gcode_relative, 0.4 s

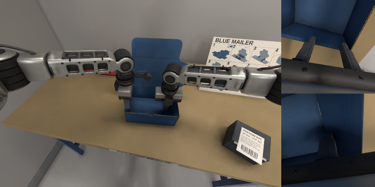R 436 -123 56, -1 -4 -100, -10 -99 4, 0. L 439 56 108, 0 0 -100, -100 6 0, 56. Base. Head 0 49. Camera 116 0 523, 66 0 -75, 0 -100 0

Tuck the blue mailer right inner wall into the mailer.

T1 G91 G1 X-2.5 Y-24.0 Z-17.8 A-2.4 B-0.1 C0.1 S0.0
T2 G91 G1 X0.0 Y0.0 Z0.0 A0.0 B0.0 C0.0 S56.0
